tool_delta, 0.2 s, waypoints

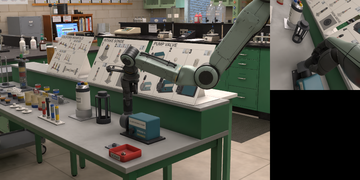R -45 422 1721, -1 100 0, 2 0 100, 34, tips 18 29 148, 31 83 150, 8 83 150, -13 52 68. Base. Camera 578, 0 21 98, 100 2 0

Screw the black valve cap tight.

R501501499500499532486t506538486i498482495m499482494r500500499 B500500500
